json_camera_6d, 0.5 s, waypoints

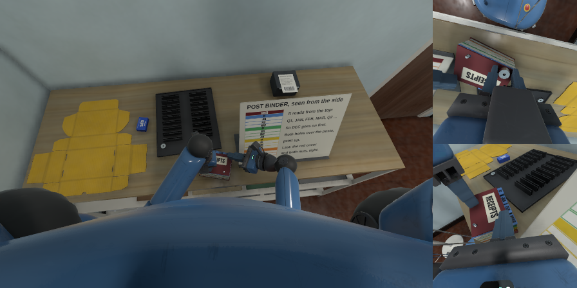R 62 51 816, -81 -10 58, 38 -85 37, 0. L -48 98 795, 0 41 91, -99 11 -4, 32. Base. Head 0 66. Camera 854, 0 -41 -91
{"right": {"position": [0.062, 0.051, 0.816], "rotation": [-0.452, -0.523, -0.723, 0.379, -0.846, 0.375], "gripper": 0.000}, "left": {"position": [-0.048, 0.098, 0.795], "rotation": [0.116, 0.906, -0.406, -0.993, 0.107, -0.044], "gripper": 0.032}, "base": [0.000, 0.000, 0.000], "head": [0.000, 1.151]}

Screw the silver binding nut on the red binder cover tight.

{"right": {"position": [0.062, 0.053, 0.818], "rotation": [-0.459, -0.527, -0.715, 0.378, -0.844, 0.379], "gripper": 0.000}, "left": {"position": [-0.047, 0.096, 0.793], "rotation": [0.943, 0.303, -0.135, -0.332, 0.863, -0.381], "gripper": 0.032}, "base": [0.000, 0.000, 0.000], "head": [0.000, 1.151]}
